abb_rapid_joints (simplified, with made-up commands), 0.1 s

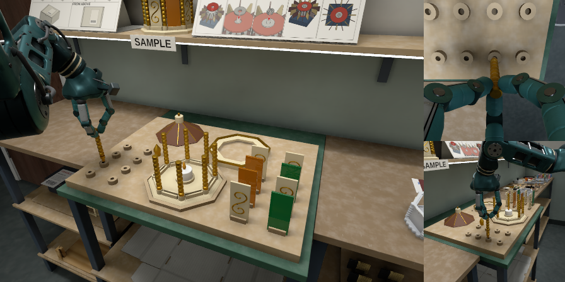R joints -20 11 97 -38 -94 -114, 460 65 935, 0 0 -100, -59 81 0, 7, tips 0 -11 152, 12 7 152, -9 5 152. Torso joints 811. Base. Camera -156 -240 1242, 87 1 -49, 0 -100 -1
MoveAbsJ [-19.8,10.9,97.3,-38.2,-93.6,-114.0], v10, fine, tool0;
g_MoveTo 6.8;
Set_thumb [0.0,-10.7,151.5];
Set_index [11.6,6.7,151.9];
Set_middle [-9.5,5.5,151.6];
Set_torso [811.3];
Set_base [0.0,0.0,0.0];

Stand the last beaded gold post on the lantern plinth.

MoveAbsJ [-18.9,10.6,101.3,-38.1,-96.1,-117.0], v200, fine, tool0;
g_MoveTo 0.0;
Set_thumb [0.0,4.1,143.6];
Set_index [-8.1,-4.1,139.3];
Set_middle [8.9,-5.2,138.7];
Set_base [-0.1,0.0,0.0];
